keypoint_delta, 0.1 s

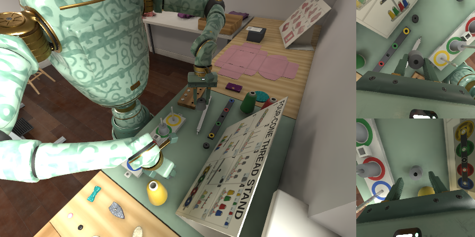R -80 538 241, 15 97 21, 83 0 -56, 66. L 71 465 501, -2 97 -26, -100 0 7, 39. Base. Camera 604, -4 75 66, 100 6 0

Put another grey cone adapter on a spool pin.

R500500500 L448483502536501499459501504
